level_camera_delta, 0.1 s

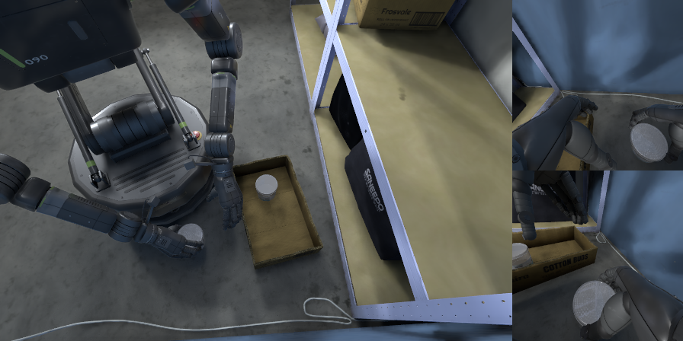R -241 894 237, 27 89 36, 79 1 -61, 84, tips 15 -2 124, 21 98 125, 4 97 125, -12 91 122, -27 93 108. L -130 781 283, -35 91 -24, -56 0 83, 96, tips 15 9 124, 21 -103 125, 4 -103 125, -12 -103 122, -28 -102 104. Camera 1030, -1 87 48, 100 1 0

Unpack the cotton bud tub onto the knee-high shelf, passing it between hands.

R532448502500495499485t501514501i499489501m500496500r500500500l500500500 L520499518496493503499t500500500i500500500m500500500r500500500l500499499
